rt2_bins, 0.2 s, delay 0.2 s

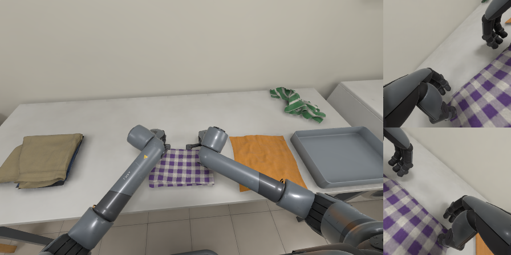R 554 -115 848, -3 0 -100, 100 -4 -3, 38, tips 17 20 124, 26 74 125, 6 74 125, -15 74 121. L 583 83 848, -2 2 -100, -97 23 3, 38, tips 16 -20 123, 26 -74 124, 6 -74 125, -15 -74 121. Base. Head -7 49. Camera 128 -9 1488, 66 -8 -75, -12 -99 0

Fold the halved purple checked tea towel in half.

0 128 129 126 128 128 128 155 128 128 128 128 128 128 128 128 128 128 128 128 130 127 128 128 128 128 154 128 128 128 128 128 128 128 128 128 128 128 128 128 128 128 128 128
